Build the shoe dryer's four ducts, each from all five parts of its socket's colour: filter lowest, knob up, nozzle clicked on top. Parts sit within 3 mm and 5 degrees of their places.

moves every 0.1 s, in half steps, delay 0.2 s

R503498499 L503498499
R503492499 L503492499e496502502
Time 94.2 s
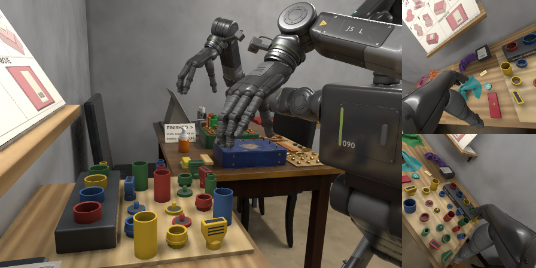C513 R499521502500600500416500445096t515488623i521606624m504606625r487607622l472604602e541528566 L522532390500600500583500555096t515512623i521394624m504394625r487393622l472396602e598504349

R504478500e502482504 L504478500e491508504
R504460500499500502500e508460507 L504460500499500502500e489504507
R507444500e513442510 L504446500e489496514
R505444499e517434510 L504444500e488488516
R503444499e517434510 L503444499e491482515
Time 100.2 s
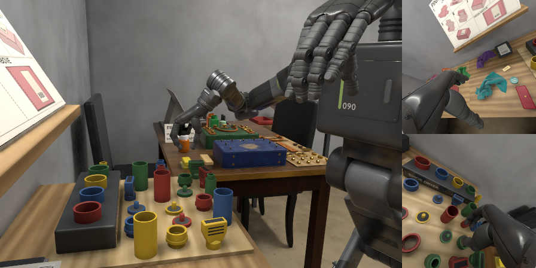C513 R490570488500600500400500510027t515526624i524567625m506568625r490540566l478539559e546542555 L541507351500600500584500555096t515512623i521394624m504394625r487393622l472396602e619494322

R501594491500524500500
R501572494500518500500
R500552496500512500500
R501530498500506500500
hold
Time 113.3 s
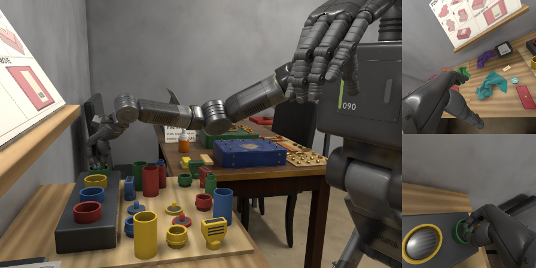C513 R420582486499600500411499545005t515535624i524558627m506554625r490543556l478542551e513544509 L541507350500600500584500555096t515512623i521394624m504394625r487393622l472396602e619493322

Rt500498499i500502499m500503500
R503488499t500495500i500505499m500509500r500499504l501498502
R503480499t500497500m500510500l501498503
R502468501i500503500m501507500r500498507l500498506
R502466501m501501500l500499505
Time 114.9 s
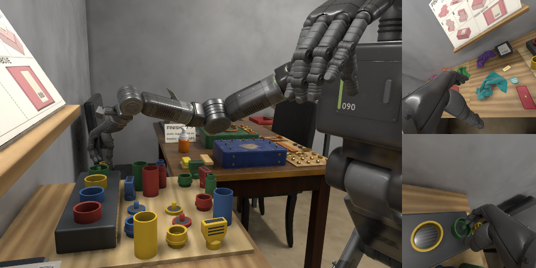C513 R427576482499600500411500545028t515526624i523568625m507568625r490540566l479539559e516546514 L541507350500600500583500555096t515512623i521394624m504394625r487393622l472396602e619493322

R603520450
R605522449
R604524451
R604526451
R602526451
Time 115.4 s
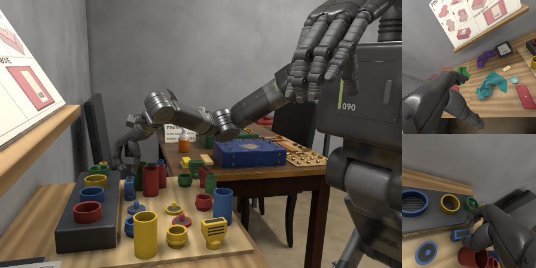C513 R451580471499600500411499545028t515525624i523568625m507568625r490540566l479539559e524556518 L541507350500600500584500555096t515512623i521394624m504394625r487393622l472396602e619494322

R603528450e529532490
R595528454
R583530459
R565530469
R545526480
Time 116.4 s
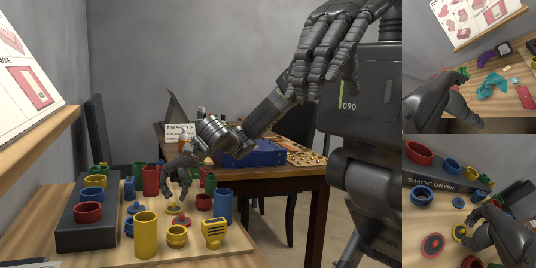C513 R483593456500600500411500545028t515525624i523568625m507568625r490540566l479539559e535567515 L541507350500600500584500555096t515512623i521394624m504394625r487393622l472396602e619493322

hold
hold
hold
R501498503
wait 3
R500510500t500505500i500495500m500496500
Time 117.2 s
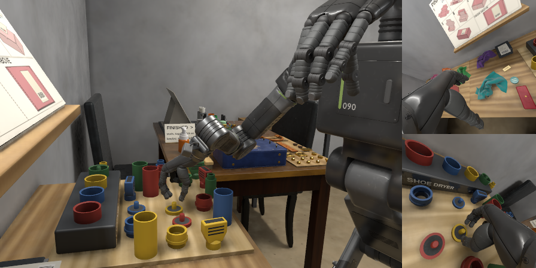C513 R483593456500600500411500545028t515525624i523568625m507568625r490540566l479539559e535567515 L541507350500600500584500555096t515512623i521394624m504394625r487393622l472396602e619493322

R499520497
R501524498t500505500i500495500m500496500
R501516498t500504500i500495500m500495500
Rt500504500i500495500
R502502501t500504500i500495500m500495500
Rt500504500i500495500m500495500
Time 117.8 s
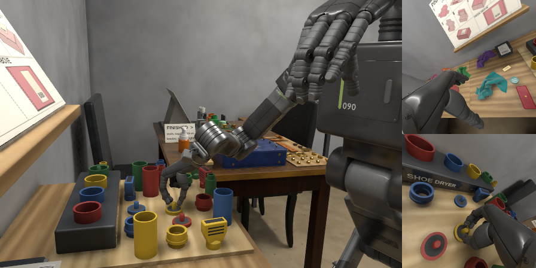C513 R483597456500600500411500545016t515531624i524562625m507563625r490540566l479539559e536568515 L541507350500600500584500555096t515512623i521394624m504394625r487393622l472396602e619493322

Rt500504500i500495500m500495500
Rt500499500i500498500m500495500
Rt500504499i500497499m499499499
Rt501512496i499495498m499496498r500501498l500500498
Rt502520493i498492497m499494496r500500497
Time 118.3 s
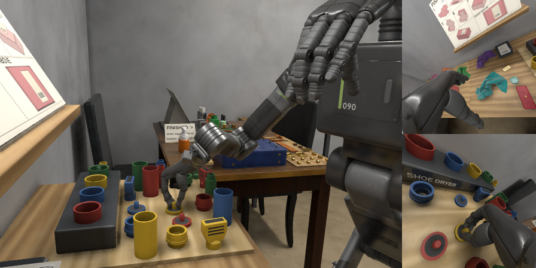C513 R483597456500600500411500545008t515533625i524557626m507557626r490540566l479539559e537568515 L541507350500600500584500555096t515512623i521394624m504394625r487393622l472396602e619493322

Rt502520492i498491496m500492495l501500497
Rt502519493i498490496m500491496r500500497
Rr500500497l501501497
R497488501r500500497
R490466501r500500497l500500498
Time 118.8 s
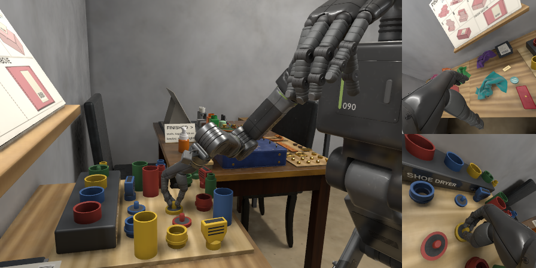C513 R483597456500600500411500545004t515537624i524556625m506557625r490540562l479539556e537568515 L541507350500600500584500555096t515512623i521394624m504394625r487393622l472396602e619493322

R473446502r500500497l500500498
R450434505e457470490
R428434511
R415436514r499501498l500501498
R408442513
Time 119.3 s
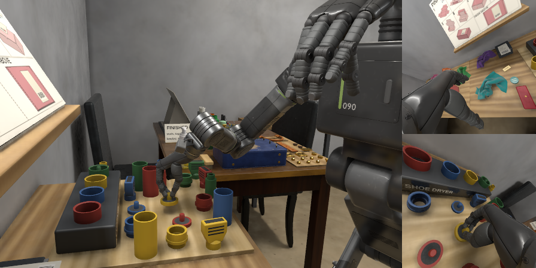C513 R476587456500600500411500545004t515537624i524556625m507557625r491540558l479540553e529563513 L541507350500600500583500555096t515512623i521394624m504394625r487393622l472396602e619494322

R404448512
R401452513r500502499l500501499
R400456515
R400460515
R398468514
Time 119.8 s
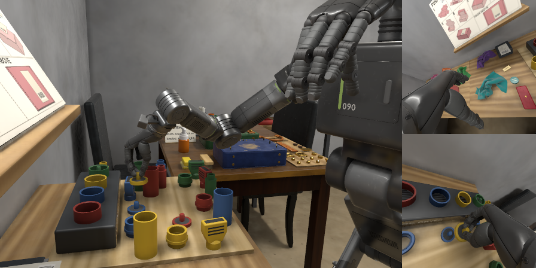C513 R452574459500600500411500545004t515537624i524556625m507557625r490542556l478541551e518553506 L541507350500600500584500555096t515512623i521394624m504394625r487393622l472396602e619494322

R404480512
R415498510
R438512507
R465524504
R487522502
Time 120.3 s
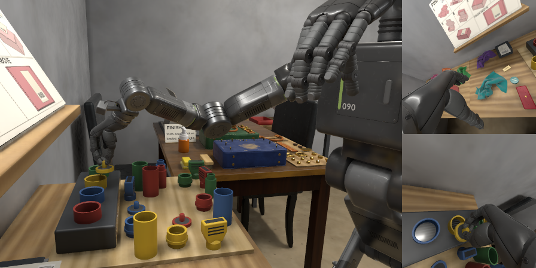C513 R428570462501600500411501545004t515537624i524556625m507557625r490542556l478542551e511543497 L541507350500600500584500555096t515512623i521394624m504394625r487393622l472396602e619494322

hold
hold
hold
hold
hold
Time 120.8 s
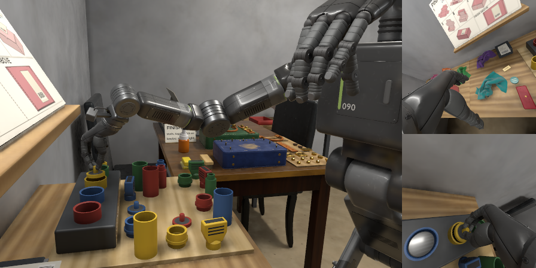C513 R425574462500600500411500545004t515537624i524556625m507557625r490542556l478542551e511543497 L541507350500600500583500555096t515512623i521394624m504394625r487393622l472396602e619493322

Rm499490495r500501500
R503500499
R501502498
R501506498
R501506498
R502508501
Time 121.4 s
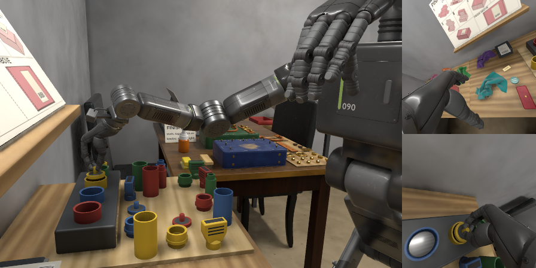C513 R425575462500600500411500545004t515537624i524556625m506557625r490543556l478542551e511543496 L541507350500600500584500555096t515512623i521394624m504394625r487393622l472396602e619494322

R502510501
R503510502
R504510500
R504512500
R502516501
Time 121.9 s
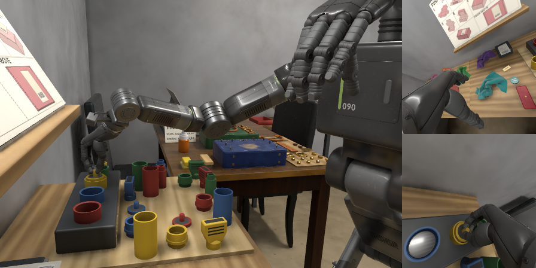C513 R425577462499600500411499545004t515537624i524556625m506557625r490543556l478542551e511544496 L541507350500600500584500555096t515512623i521394624m504394625r487393622l472396602e619494322

R502518501
R503518502
R504516500
R504516500
R503516502
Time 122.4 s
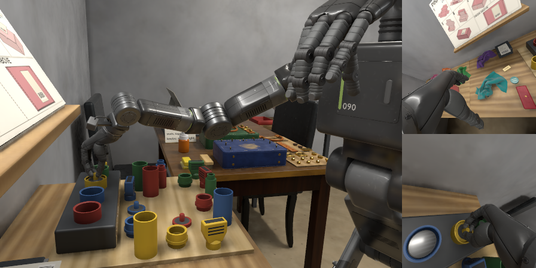C513 R425580462499600500411499545004t515537624i524555625m506557625r490543556l478542551e512545496 L541507350500600500584500555096t515512623i521394624m504394625r487393622l472396602e619494322

R503516502
R503516502
R503516502
hold
hold
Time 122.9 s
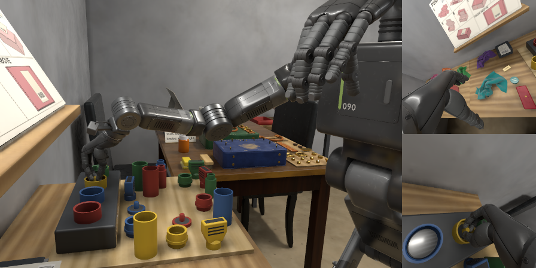C513 R425582462499600500411499545004t515537624i524555625m506556625r490543556l478542551e512546496 L541507350500600500584500555096t515512623i521394624m504394625r487393622l472396602e619494322

hold
R502504501t501514495i498492497m500493497e496494502
R502500501t500505499i499497499m500498499
R502498501t500499500i500501500m500501500
R502498501t500499500i500502500
Rt500499500i500502500m500502500
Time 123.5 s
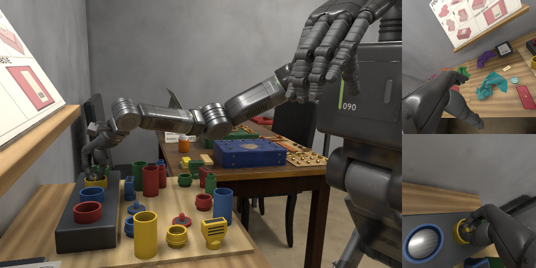C513 R425582462499600500411499545005t515536624i524556625m506557625r490543556l478542551e512545497 L541507350500600500584500555096t515512623i521394624m504394625r487393622l472396602e619494322

R502496501t500498500i500503500m500503500
R502490501t500497500i500504500m500505500
R502482501m500505500
R503472499i500504500r500499502l500499502
R503466499t500499500m500501501r500497504l500499503
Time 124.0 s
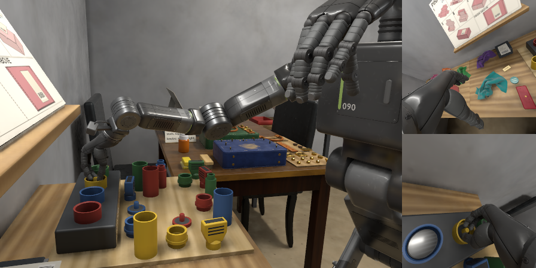C513 R425581462500600500411500545014t515532624i524561625m506562624r490543556l478542551e512545497 L541507350500600500584500555096t515512623i521394624m504394625r487393622l472396602e619494322

R503474499t500499500r500498507l501498506
Ri499501500m500500501l500500504
Rr500500504l500500502
R502498501r500500502l500500502
Rr500500502
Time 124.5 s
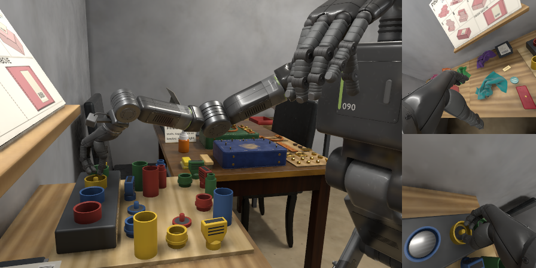C513 R425577462500600500411500545017t515531624i524563625m506563626r490541564l478540556e511544497 L541507350500600500584500555096t515512623i521394624m504394625r487393622l472396602e619493322

R515492498500502500500t500494500i500505500m500505500r500500502
R537484492500506500500l500500502
R567480486500510500500
R592482478500514500500m500502500
R609498474500518500500l501499501
R612520472501518498500
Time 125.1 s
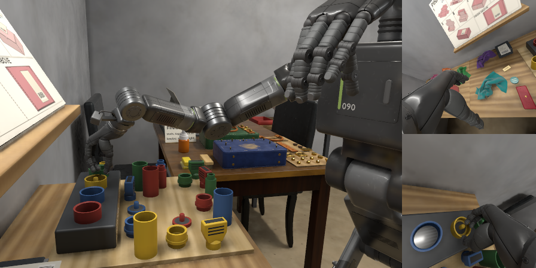C513 R433575460499600500413500549028t515525624i523568625m506568626r490541566l478540559e514548500 L541507350500600500584500555096t515512623i521394624m504394625r487393622l472396602e619493322

R595550478501516498500
R565574485501510498500
R538582490e530534504
R518568497e520520505
R505540499500502500500
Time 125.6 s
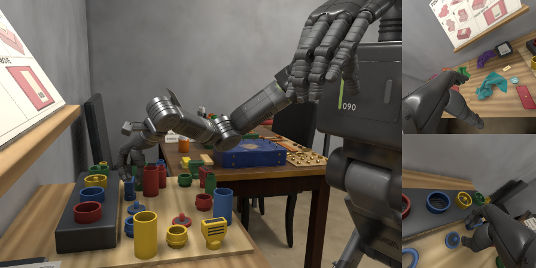C513 R455585455499600500419499559028t515525624i523568625m506568626r490541566l479539560e523559501 L541507350500600500584500555096t515512623i521394624m504394625r487393622l472396602e619494322

hold
R503504499
hold
hold
R500508500t500505500i500496500m500494500
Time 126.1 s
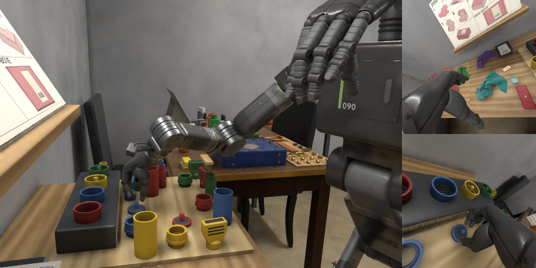C513 R456593455500600500420500560028t515525624i523568625m506568626r490541566l479539560e524561501 L541507350500600500584500555096t515512623i521394624m504394625r487393622l472396602e619493322

R500518500
R501524498i500496500m500494500
R501516498t500504500i500496500m500494499
R503508499t500504500i500496500m500494500
R502502501i500496500m500495500
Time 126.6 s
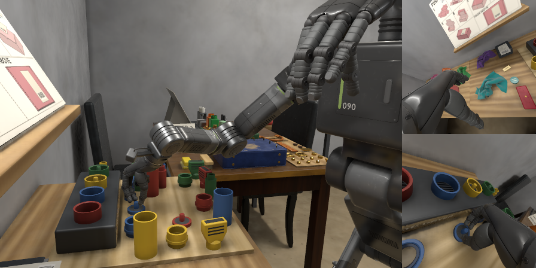C513 R456597455500600500420500560018t515530624i523564625m506561625r490541566l479539560e525562501 L541507350500600500584500555096t515512623i521394624m504394625r487393622l472396602e619493322

Rt500504500i500495500m500495500
Rt500504500i500495500m500495500
Rt500499500i500495500m500499500
Rt500499500i500495500
Rt500505498i500498499m500497498
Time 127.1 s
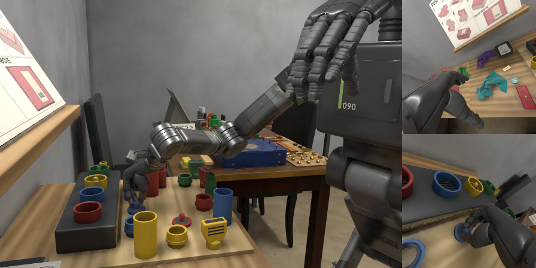C513 R456597455500600500420500560008t515533625i524557626m506556626r490541566l479539560e525562501 L541507350500600500584500555096t515512623i521394624m504394625r487393622l472396602e619493322

Rt501514496i499497498m500493497r500500498l500500498
Rt501514496r500500497
Rt501514496i499495498m499493497l501500497
Rt501514496i499493498r500500497
R502482501r500500497l501501497
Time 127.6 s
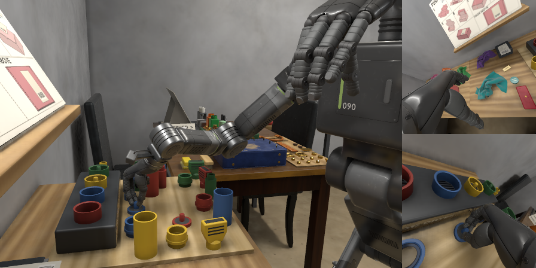C513 R456597455500600500420500560006t516535624i524557625m506555625r490541563l479539558e525562501 L541507350500600500584500555096t515512623i521394624m504394625r487393622l472396602e619493322

R500456500
R497424498500498500500i498492497r500500497l500500498
R491400495t500512496l500500498
R481390489500496500500r500500497l500500498
R466388479500492500500e452444471
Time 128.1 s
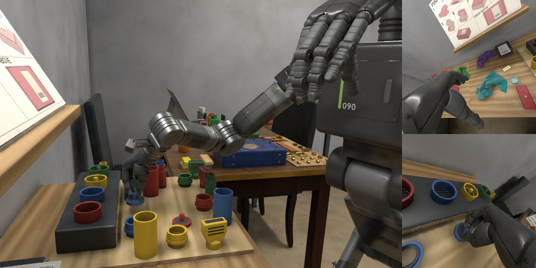C513 R455585454500600500419500559004t516536624i524557625m505553625r491540560l479539554e522558500 L541507350500600500584500555096t515512623i521394624m504394625r487393622l472396602e619493322

R444408464500488500500r499501498l500501498
R421442453500484500500
R414482446498482499500
R418512451499484502500t501514495i497491497m500493497r500501499l500501499
R438528463499486502500t501516494i497490496m500492496
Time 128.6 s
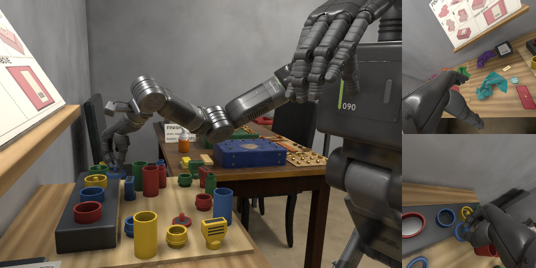C513 R440567445501600500414500550004t516536624i524557625m505553625r490541557l479541552e512544488 L541507350500600500584500555096t515512623i521394624m504394625r487393622l472396602e619493322

R462536477t501518494i497489496r500502499
R486528492t501518493i498488495
R497516498
Rt500511496i498491497m500495498
Rm500495497
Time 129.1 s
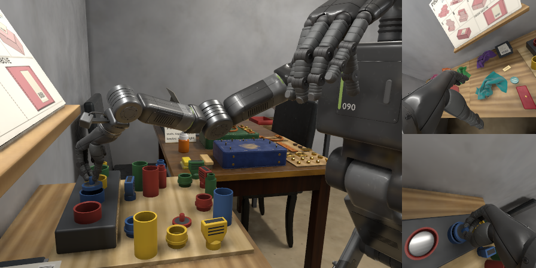C513 R431574440500600500411500545003t516537624i524557625m506553625r490543556l478541551e511541481 L541507350500600500584500555096t515512623i521394624m504394625r487393622l472396602e619493322

hold
hold
R502500501
R501502503
R502506504
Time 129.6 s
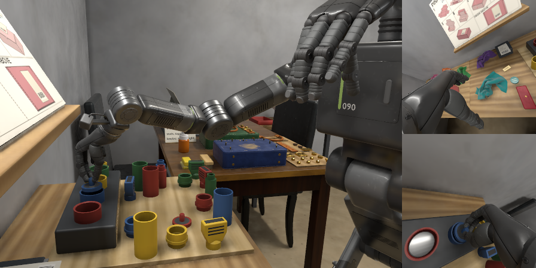C513 R430574439500600500411500545004t516536624i524557626m506553625r490543556l478541551e511541481 L541507350500600500583500555096t515512623i521394624m504394625r487393622l472396602e620493322

R503508502
R502510501
R502510501
R502510501
R503510502
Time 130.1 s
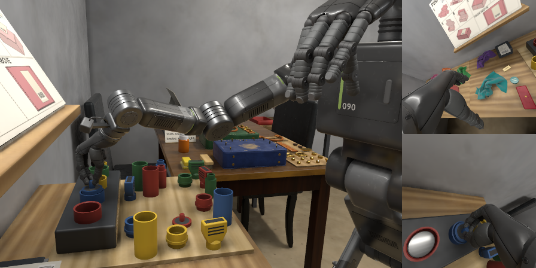C513 R430576440500600500411500545004t516536624i524557626m506553625r490543556l478541551e511542481 L541507350500600500584500555096t515512623i521394624m504394625r487393622l472396602e619493322

R503514502t499514495i498490496m500495498
R503518502t499516494m500494497
R503522502t500518494i498488495m500493497
R503524502t500517494
R503520502
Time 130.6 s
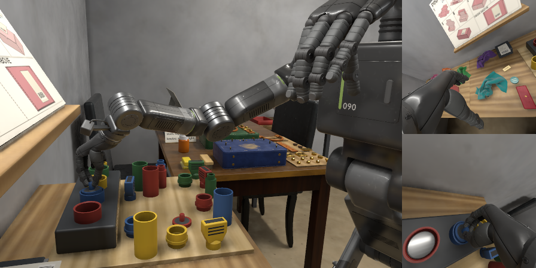C513 R430578440499600500411500545003t515537624i524557625m506553625r490543556l478541551e512543481 L541507350500600500584500555096t515512623i521394624m504394625r487393622l472396602e619494322

R504516500
R504516500
R503516502
R503518502
R503516502
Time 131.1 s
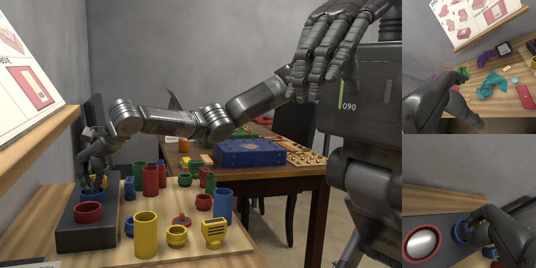C513 R430581440499600500411500545003t515537624i524557625m506553625r490543556l478541551e512544481 L541507350500600500584500555096t515512623i521394624m504394625r487393622l472396602e619494322

R504512500
R503510502
R503510502
hold
hold
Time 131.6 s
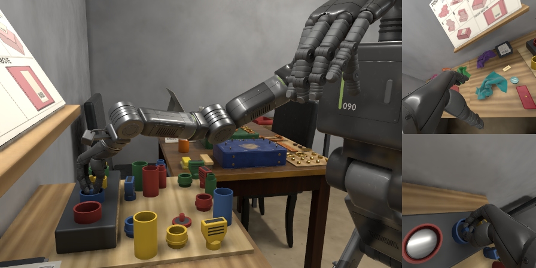C513 R430582440499600500411499545003t515536624i524556625m506553625r490543556l478541551e513544481 L541507350500600500583500555096t515512623i521394624m504394625r487393622l472396602e619493322

R503506502t500509497i498494498m500496498
R502500501t500501500i500499500m500499500
Rt500499500i500501500m500501500
R502498501t500499500i500502500m500502500
Rt500499500i500502500m500503500
R503496499t500498500i500503500m500504500
R502490501t500495500i500505500m500509500r500498503l500500502
R502480501i499504500m500510500r500497504l500499503
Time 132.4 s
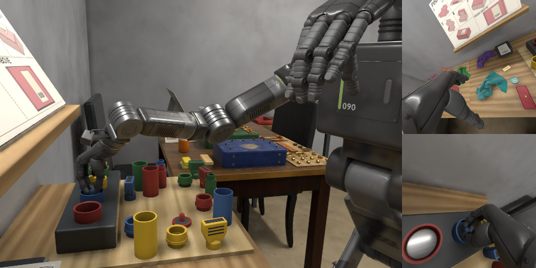C513 R430582440500600500411500545008t515534624i525559625m506555625r490543556l478541551e512544481 L541507350500600500584500555096t515512623i521394624m504394625r487393622l472396602e619493322

R502470501t500498500i499502500r500499505l501498506
R502466501m500502500r500499503l501498505
R502476501m500499500r500500502l500500503
Rr500500502l500500502
Rr500500502l500500502
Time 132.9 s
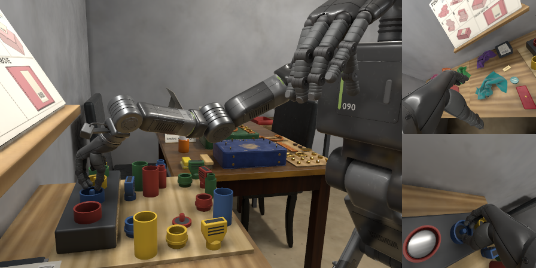C513 R430577440500600500411500545019t515530624i524563625m506565625r490541561l479539557e511543481 L541507350500600500583500555096t515512623i521394624m504394625r487393622l472396602e619493322

Rr500500502
Rr500500502
R513494501500496500500t500495500i500505500m500505501r500500502l501500501
R535488500500490500500r500500502e506516529
R563490500500484500500e513532548
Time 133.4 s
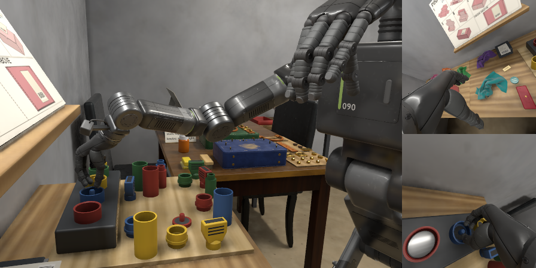C513 R431577440500600500410500544020t515530624i524564625m506565625r490541565l479539559e512543481 L541507350500600500584500555096t515512623i521394624m504394625r487393622l472396602e619493322

R589498500500478500500m500501500e524546561
R606510498500474500500e532554563
R616516497500472500500e536552564
R619520497501472498500e538546560
R616522497501472498500e539538556
